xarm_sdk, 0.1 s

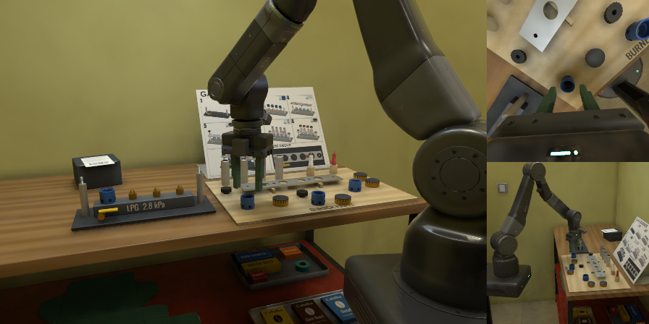R 417 279 66, 0 0 -100, -50 -86 0, 46. Base. Camera -409 337 325, 97 -6 -24, -6 -100 -1
arm.set_servo_cartesian([417.4, 279.2, 65.7, 179.8, 0.2, -30.3])
arm.set_gripper_position(355)
base.move(0.0, 0.0, 0.0)

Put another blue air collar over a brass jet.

arm.set_servo_cartesian([417.2, 279.5, 61.0, 179.8, 0.2, -30.3])
base.move(0.0, -0.1, 0.0)
